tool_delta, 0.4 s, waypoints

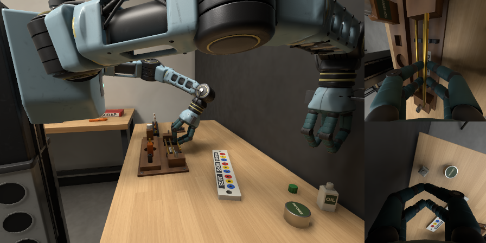R 325 158 386, 0 100 0, -90 0 -44, 0, tips 19 -6 128, 19 5 126, -19 6 127, -19 -5 127. L -23 255 699, -52 85 -10, 83 53 15, 2, tips 19 9 130, 19 -9 130, -19 -10 131, -19 8 130. Base. Camera 309, 0 25 97, 100 1 0

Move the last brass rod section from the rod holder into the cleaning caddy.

R500500500t500504499i500495498m500494497r500507497 L500504507500500500498t500493497i500511495m500512495r500489495 B500500500
